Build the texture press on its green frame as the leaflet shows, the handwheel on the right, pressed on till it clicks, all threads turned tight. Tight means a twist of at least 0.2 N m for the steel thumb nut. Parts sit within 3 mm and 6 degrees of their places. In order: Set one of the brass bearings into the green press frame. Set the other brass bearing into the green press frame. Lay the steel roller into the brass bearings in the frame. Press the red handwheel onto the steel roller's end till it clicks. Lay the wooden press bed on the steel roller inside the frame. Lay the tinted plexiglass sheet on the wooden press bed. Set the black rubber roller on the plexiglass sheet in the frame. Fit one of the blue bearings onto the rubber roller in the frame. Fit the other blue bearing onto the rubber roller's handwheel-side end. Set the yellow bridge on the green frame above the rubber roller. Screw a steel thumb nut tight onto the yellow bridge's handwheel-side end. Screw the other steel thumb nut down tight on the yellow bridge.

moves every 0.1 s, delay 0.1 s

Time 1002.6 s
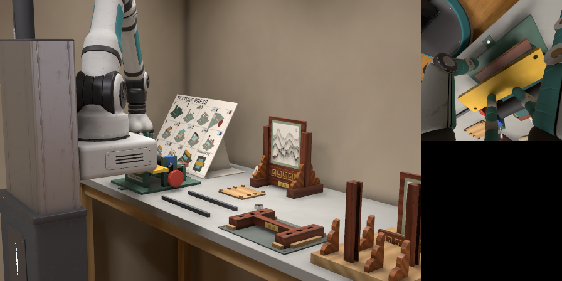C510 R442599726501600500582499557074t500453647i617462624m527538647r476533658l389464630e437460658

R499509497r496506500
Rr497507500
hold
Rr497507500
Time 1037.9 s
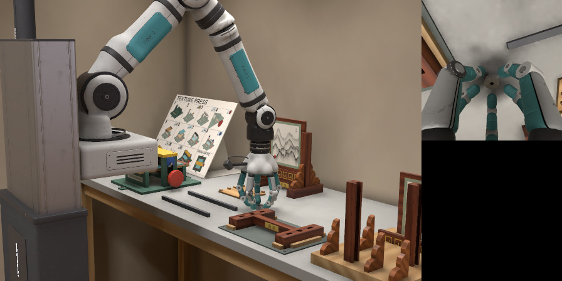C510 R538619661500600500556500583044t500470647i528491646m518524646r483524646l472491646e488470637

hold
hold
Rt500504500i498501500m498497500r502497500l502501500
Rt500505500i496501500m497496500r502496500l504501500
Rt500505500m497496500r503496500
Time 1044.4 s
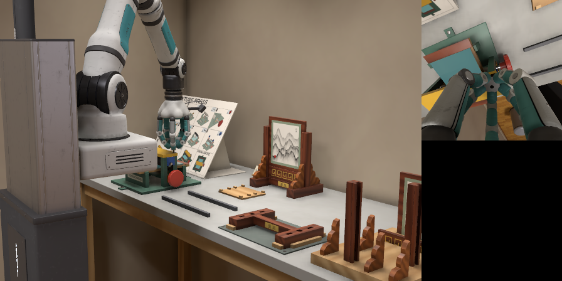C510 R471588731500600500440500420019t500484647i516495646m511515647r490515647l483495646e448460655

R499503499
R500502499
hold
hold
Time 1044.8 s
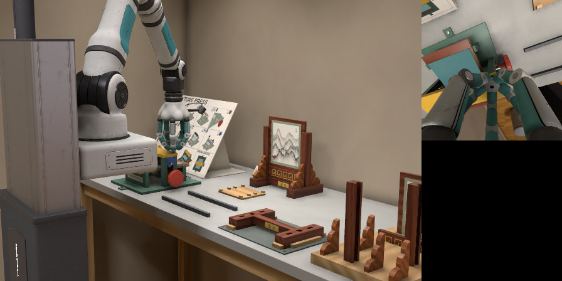C510 R471589731500600500440500420019t500484647i516495646m511515647r490515647l483495646e448461656

R499500499500523500500
R499500499500545500500
R499500498500553500500
R499500498500554500500m482484486l518510488
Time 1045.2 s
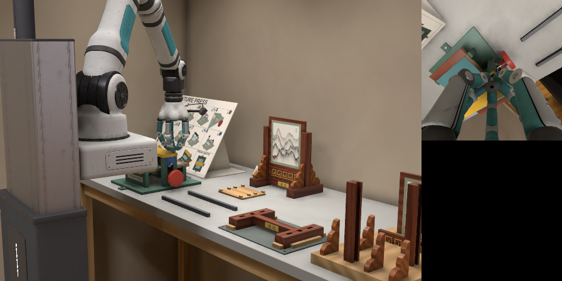C510 R471589731500600500408500460019t500484647i516495646m511515647r490515647l483495646e448461656

R499500499500555500500
R499500499500555500500
R499500499500555500500
R499500499500555500500
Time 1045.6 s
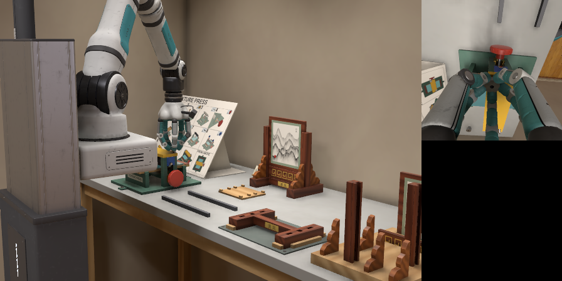C510 R471589731500600500404500529019t500484647i516495646m511515647r490515647l483495646e448461656

R499500499500554500500
R499500499500554500500
R499500499500555500500
R499500499500555500500
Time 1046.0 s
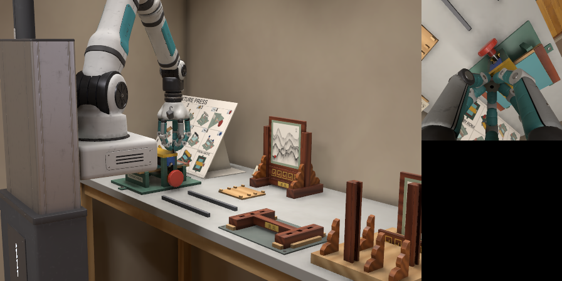C510 R471589730500600500454500589019t500484647i516495646m511515647r490515647l483495646e448460656

R499500500500554500500
R499500500500554500500
R499500500500555500500
R499500500500555500500
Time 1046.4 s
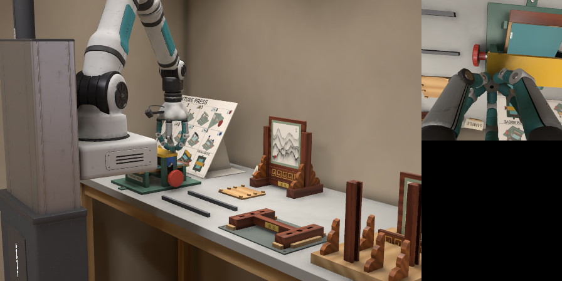C510 R471589731500600500531500595019t500484647i516495646m511515647r490515647l483495646e448460656

R500500500501555500500
R500500500501554500500t500515491i483504490m482484486r514480485
R500500500500554500500
R500500500500555500500
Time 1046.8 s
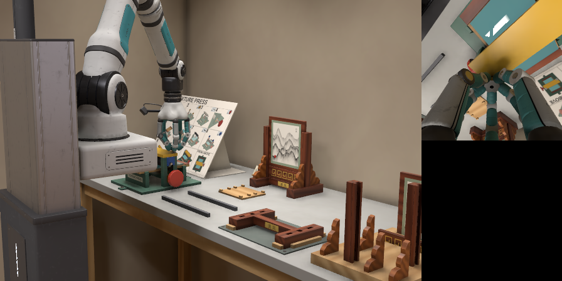C510 R471589731500600500590500544019t500484647i516495646m510515647r490515647l483495646e448460656

R500500499500555500500
R500500499500555500500
R500500499500555500500
R500500499501554500500
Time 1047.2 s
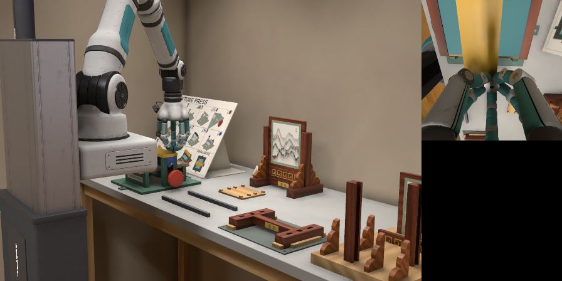C510 R471589731500600500594500466019t500484647i516495646m510515647r489515647l483495646e448461656

R500500499501554500500
R500500499500555500500
R500500499500555500500
R500500499500554500500
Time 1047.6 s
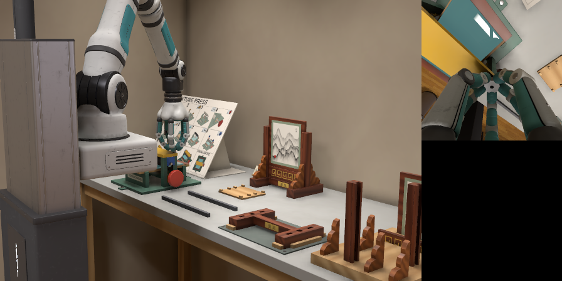C510 R471589731500600500541500409019t500484647i516496646m510515647r489515647l483495646e448461656

R500500498500544500500
R500500498500524500500t500515492l518511487
hold
hold
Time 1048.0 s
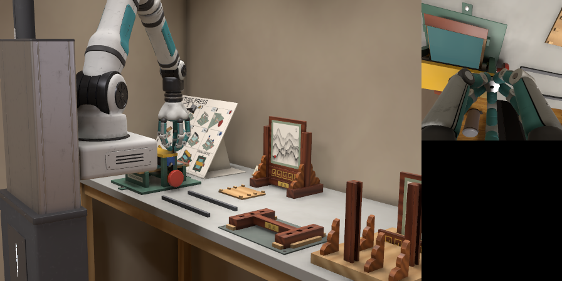C510 R471589731500600499492499400019t500484647i516496646m510515647r489515647l483495646e448461656

Rt500512494i486503493m486486490r512483489l515509491
R499500499501499500500t500505498i495501498m494495497r505493497l506504497
R499500499501498500500t500499500i500500499m500501500r500501500l499500500
R500500499500494500500i500500499
R499501499500476500500i500500499m500500499r500500499
